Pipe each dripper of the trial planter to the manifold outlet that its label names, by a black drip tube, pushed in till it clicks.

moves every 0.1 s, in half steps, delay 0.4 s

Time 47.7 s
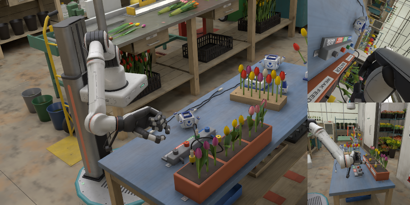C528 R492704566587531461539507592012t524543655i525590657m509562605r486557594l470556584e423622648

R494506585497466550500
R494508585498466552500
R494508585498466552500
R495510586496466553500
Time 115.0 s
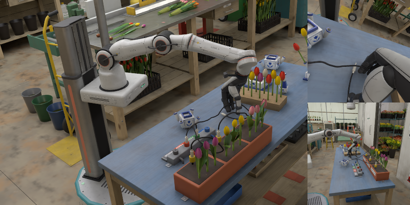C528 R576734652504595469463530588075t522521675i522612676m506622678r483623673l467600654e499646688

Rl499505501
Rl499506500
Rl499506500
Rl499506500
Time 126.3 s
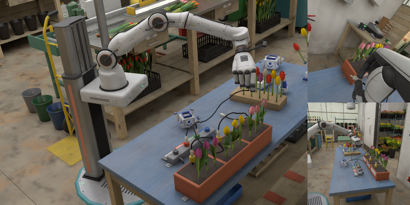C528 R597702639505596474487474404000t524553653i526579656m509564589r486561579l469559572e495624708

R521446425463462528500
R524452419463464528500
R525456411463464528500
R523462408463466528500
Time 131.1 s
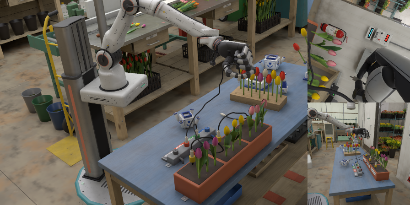C528 R571657589481529406598501480000t523554655i526579657m509564589r486561579l469559572e465597700

R483470427509508495500
R483494420508508498500
R481518412506508499500
R478530406502508496500
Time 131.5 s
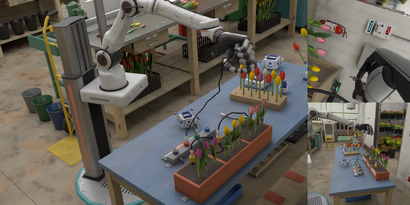C528 R568646576477535409597500475000t523554655i526578657m509564589r486561579l469559572e464598696

R478548411501506497500
R480558426
R487554450500502500500
R489542469
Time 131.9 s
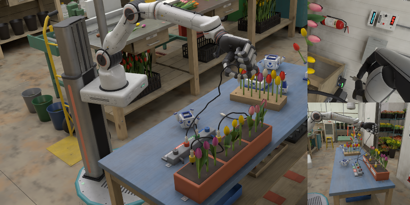C528 R564646558471541414595500469000t523554655i526578657m509564589r486561579l469559572e468604687

R496522489
hold
hold
hold
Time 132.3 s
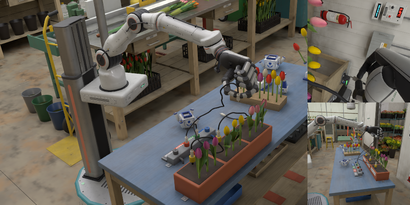C528 R560658544469543415594500466000t523554655i526578657m509564589r486561579l469559572e472613678

hold
hold
R498500504
hold
R498498504
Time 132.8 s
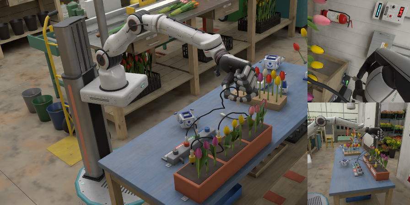C528 R560660543469542415594500466000t523554655i526578657m509564589r486561579l469559572e472615676

hold
hold
hold
hold
hold
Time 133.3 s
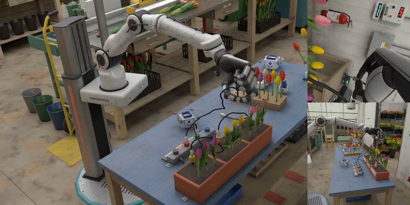C528 R560660543469542415594500466000t523554655i526578657m509564589r486561579l469559572e472614677

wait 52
R504498495499496498500
R510500489498490497500
R518504483497482495500
R523504480495476496500
R527506482495472496500
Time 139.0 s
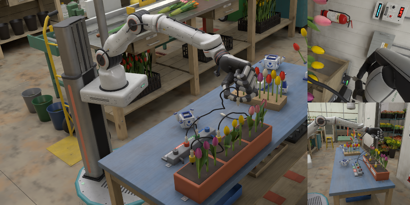C528 R560660543470542415594500466000t523554655i526578657m509564589r486561579l469559572e472614677

R527506487495468496500
R527506496495466496500
R526506501495466496500
R528508512496466498500
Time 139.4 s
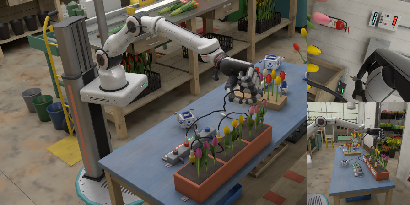C528 R565661538483540410598497480000t523554655i526578657m509564589r486561579l469559572e471616674

R526508517496464498500
R527510526497464499500
R524510533497464502500
R523510542497462502500
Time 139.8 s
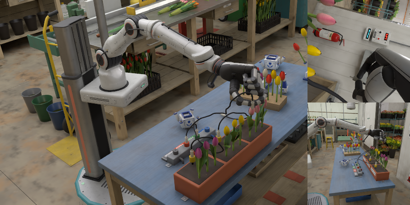C528 R573663537506537407600494504000t523554655i526578657m509564589r486561579l469559572e469617670

R521510548496460500500
R520512553496460500500
R522514561495460503500
R520512570497460502500
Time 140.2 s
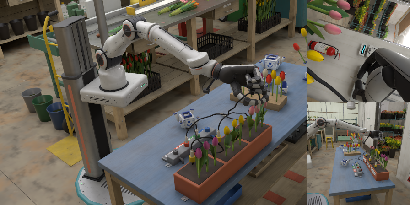C528 R580665543529535411595496530000t523554655i526578657m509564589r486561579l469559572e467618668

R518512578496460500500
R513514590495460499500
R509516599494462497500
R501512604493468492500
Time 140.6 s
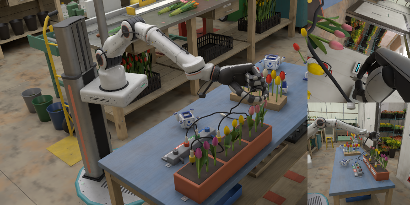C528 R587667556553532422583499556000t523554655i526578657m509564589r486561579l469559572e465618666

R492510602491474489500
R485514590493484488500
R480522577496492489500
R473538557498502492500
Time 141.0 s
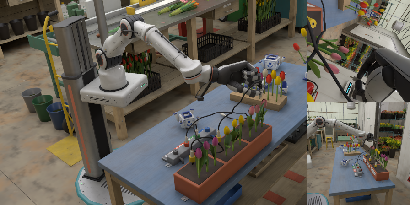C528 R591671576573527438564501577000t523554655i526578657m509564589r486561579l469559572e464616667

R462556543499510494500
R454568532501516497500
R450574525500520500500
R460568512498520501500
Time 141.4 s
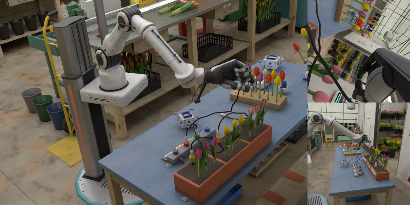C528 R588674595581518444557500582000t523554655i526578657m509564589r486561579l469559572e461609673

R476564498497516502500
R492554491498508501500
R504542491t506528483i506474482
R504520495t505524486i505477485m500501498r499501499l500501499
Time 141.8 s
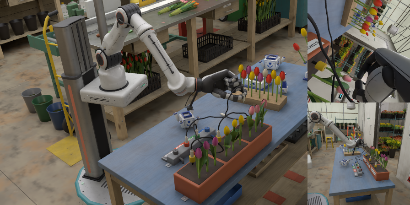C528 R578689600573516434567499574000t523554655i526578657m509564589r486561579l469559572e460605677

Rt504520490i504481489m500501497r499501497l500501498
R498496501t504517491i504483490r500501498l500501499
Rt503515493i503486492m500499500
Rm500499502r500500501l501499501
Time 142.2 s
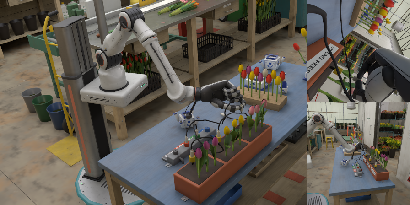C528 R577700598570515430571500570000t523554655i526578657m509564589r486561579l469560572e463610674

hold
Rl501499501
hold
hold
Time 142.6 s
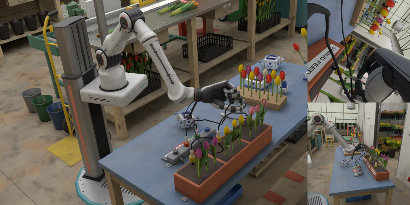C528 R577701598570516430571500570000t523553655i526579657m509564587r486562577l468561570e463610673

hold
hold
hold
hold
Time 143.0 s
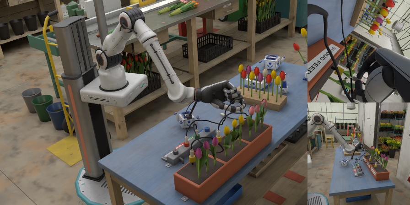C528 R577700598570516430571500570000t523553655i527579657m509564588r486562578l468560571e463610673

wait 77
R497512499506500499500
R496526498511502496500
R496528498508502498500t504516492i503484491m500500501r500500501l501500501
R497518499
R498508501t503516492
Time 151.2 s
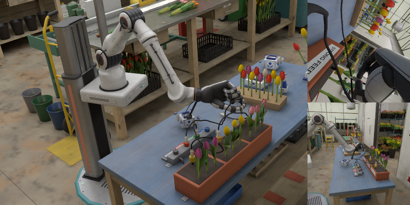C528 R577701598570516430571499571000t523553655i527579657m509564588r486562578l468560571e463610673

R498508501t502516492i495487492
R498508501i494488493
R498508501t505518490i498484490
Rt506521489i504480487
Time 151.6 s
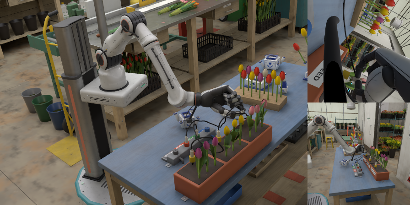C528 R577706597569518430571495570000t524553656i534577657m509564589r486562580l469560572e465613671

Rt507524487i505477485
Rt507526485i506475483
Rt507529483i506473481
Rt508530482i507472480
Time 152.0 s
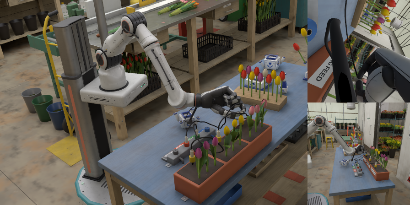C528 R577707597569518430571495570000t521554655i526578658m509564589r486562580l469560572e465614670

R498502504
R498496504
R498490504
R498490504
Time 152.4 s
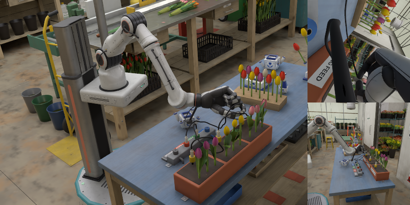C528 R577707597569518430571495570000t521554655i526578658m509564589r486562580l469560572e465614670

R495494503t507526485i506475483m500500499r500500499l500500499
R494500501t506522488i505479486m500501497r499501497l500501498
R496504500t505518491i504483490
R498506501t505515492i503485491m500500499
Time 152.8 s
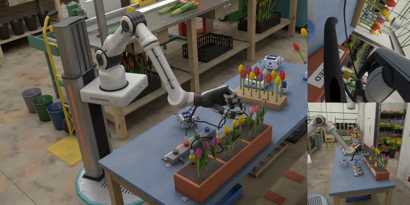C528 R577706597569519430572495570000t521554655i526578658m509564589r486562580l469560572e465614671

R501506502m500499501r500500501l501499501
Rt504517491i503484490m500499502
R498504501t505520490i504481488r500499501
Rt506523488i505479486l501500501
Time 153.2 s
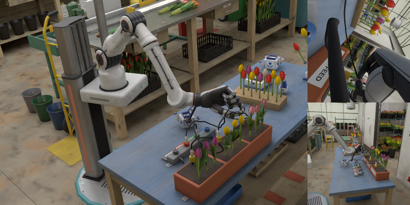C528 R576707598569519430571495570000t522553655i526578658m509565586r485562577l468561570e465613671

Rt506525486i505476484m500500501
Rt507529483i506473481
R498496501t507530482i507471480
R498492501
R504490500
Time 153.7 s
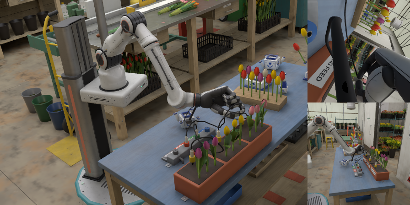C528 R576707597569518430571495570000t522554655i526578658m509564588r485561579l468560572e465614670

R507494500t506526485i505475483m500500499r500501499
R505500501t506522488i505479486m500501497r500502498l500501498
R501506502t505518490i504482489r500502497
R498506501t504515492i503485491m500501499r500500499l500500499
R498506501m500500501l501499501
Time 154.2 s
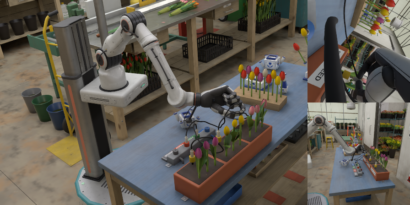C528 R577706597569519430572495570000t522554655i526578658m509564589r485561579l468560572e465613671

Rt504517491i503484490m500499502r500499501l501499502
Rt505520490i503481488m500499502r500500501
R496504500t506523488i505478486
Rt506525486i505476484r499500501
